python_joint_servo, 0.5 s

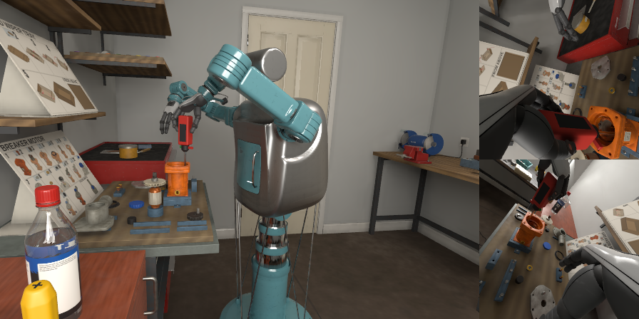R joints 97 94 -63 122 116 -77 -18, 361 -346 266, 1 0 -100, 65 76 1, 96, tips 15 -13 123, 21 106 124, 4 106 125. L joints 128 6 -83 116 78 -88 64, 370 -58 296, 26 25 -93, -74 68 -2, 36, tips 14 -20 124, 21 -71 125, 5 -72 125. Torso joints 297. Base. Camera 644 979 392, -43 -88 -19, -90 43 3
right.servo_j([1.693, 1.648, -1.095, 2.135, 2.032, -1.336, -0.314])
right.gripper.move(0.096)
right.move_thumb(0.015, -0.013, 0.123)
right.move_index(0.021, 0.106, 0.124)
right.move_middle(0.004, 0.106, 0.125)
left.servo_j([2.233, 0.103, -1.457, 2.029, 1.367, -1.543, 1.114])
left.gripper.move(0.036)
left.move_thumb(0.014, -0.020, 0.124)
left.move_index(0.021, -0.071, 0.125)
left.move_middle(0.005, -0.072, 0.125)
torso.move(0.297)
base.move(0.000, 0.000, 0.000)

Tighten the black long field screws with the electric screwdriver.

right.servo_j([1.628, 1.491, -1.146, 2.140, 1.844, -1.220, -0.140])
right.gripper.move(0.084)
right.move_thumb(0.015, -0.001, 0.125)
right.move_index(0.021, 0.095, 0.125)
right.move_middle(0.004, 0.097, 0.125)
left.servo_j([2.302, 0.111, -1.400, 1.950, 1.459, -1.564, 1.035])
left.gripper.move(0.021)
left.move_thumb(0.020, -0.047, 0.116)
left.move_index(0.021, -0.054, 0.120)
left.move_middle(0.005, -0.064, 0.124)
